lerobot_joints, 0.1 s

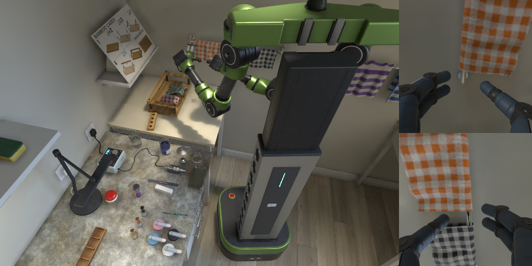R joints -59 34 70 -48 -87 70, 599 216 366, 96 -27 0, 0 0 100, 48, tips 0 -33 146, 12 32 147, -12 32 147. L joints 35 11 104 37 -81 -45, 654 408 366, 96 -28 0, 0 0 -100, 44, tips 0 31 145, 12 -30 146, -12 -30 147. Torso joints 745. Base. Camera -855 403 1219, 68 -2 -73, -2 -100 0
{"right_j1.pos": -58.6, "right_j2.pos": 33.6, "right_j3.pos": 69.9, "right_j4.pos": -47.5, "right_j5.pos": -87.3, "right_j6.pos": 69.7, "right_grip.pos": 38, "right_thumb_x.pos": 0.0, "right_thumb_y.pos": -33.0, "right_thumb_z.pos": 145.5, "right_index_x.pos": 11.5, "right_index_y.pos": 32.0, "right_index_z.pos": 146.7, "right_middle_x.pos": -11.5, "right_middle_y.pos": 32.0, "right_middle_z.pos": 146.8, "left_j1.pos": 34.7, "left_j2.pos": 11.1, "left_j3.pos": 104.1, "left_j4.pos": 37.1, "left_j5.pos": -80.6, "left_j6.pos": -45.3, "left_grip.pos": 35, "left_thumb_x.pos": 0.0, "left_thumb_y.pos": 30.6, "left_thumb_z.pos": 145.2, "left_index_x.pos": 11.5, "left_index_y.pos": -30.0, "left_index_z.pos": 146.4, "left_middle_x.pos": -11.5, "left_middle_y.pos": -30.2, "left_middle_z.pos": 146.5, "t1.pos": 745.5, "forward.pos": 0.0, "left.pos": 0.0, "turn_left.pos": 0.0}

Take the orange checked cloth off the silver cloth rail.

{"right_j1.pos": -55.2, "right_j2.pos": 34.3, "right_j3.pos": 69.2, "right_j4.pos": -46.5, "right_j5.pos": -84.6, "right_j6.pos": 67.0, "right_grip.pos": 37, "right_thumb_x.pos": 0.0, "right_thumb_y.pos": -32.5, "right_thumb_z.pos": 145.5, "right_index_x.pos": 11.5, "right_index_y.pos": 31.1, "right_index_z.pos": 146.7, "right_middle_x.pos": -11.5, "right_middle_y.pos": 32.0, "right_middle_z.pos": 146.8, "left_j1.pos": 30.7, "left_j2.pos": 13.4, "left_j3.pos": 101.3, "left_j4.pos": 34.6, "left_j5.pos": -77.8, "left_j6.pos": -42.1, "left_grip.pos": 31, "left_thumb_x.pos": 0.0, "left_thumb_y.pos": 27.6, "left_thumb_z.pos": 145.2, "left_index_x.pos": 11.5, "left_index_y.pos": -28.0, "left_index_z.pos": 146.4, "left_middle_x.pos": -11.5, "left_middle_y.pos": -27.2, "left_middle_z.pos": 146.5, "t1.pos": 745.5, "forward.pos": 0.2, "left.pos": -0.1, "turn_left.pos": 0.0}
